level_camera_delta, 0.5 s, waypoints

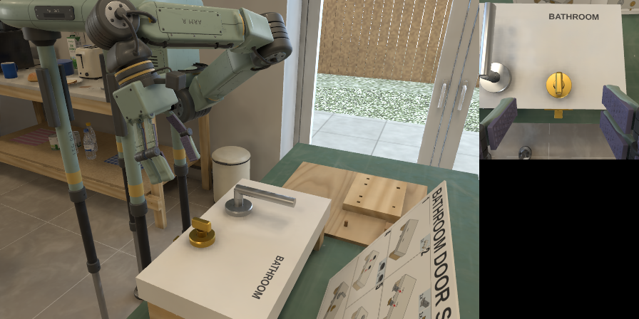R -109 266 558, 38 91 -19, -45 0 -89, 81. Base. Camera 529, 0 42 91, 100 1 0

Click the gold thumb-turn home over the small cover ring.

done
